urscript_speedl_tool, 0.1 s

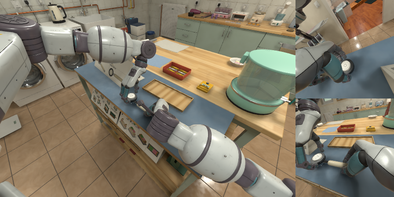R 6 490 410, -48 77 43, 66 0 75, 7, tips 21 38 153, 24 74 155, 9 56 78. L -92 463 502, -1 100 1, 53 -1 85, 67, tips 22 -15 153, 34 -103 155, 9 -102 154. Base. Head 24 44. Camera 512, 0 70 71, 100 0 0

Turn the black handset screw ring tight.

speedl(in_tool([0.000, 0.000, 0.000, 0.00, 0.00, 0.00]), a=5) # right
rq_move(255) # right
set_thumb([0.000, 0.000, 0.000]) # right
set_index([0.000, 0.000, 0.000]) # right
set_middle([0.000, 0.000, 0.000]) # right
speedl(in_tool([0.000, 0.000, 0.000, 0.03, -0.01, -2.05]), a=5) # left
rq_move(97) # left
set_thumb([0.000, 0.000, 0.000]) # left
set_index([0.010, 0.009, 0.000]) # left
set_middle([0.000, 0.000, 0.000]) # left
set_base([0.000, 0.000, 0.00])
set_head([0.00, 0.00])
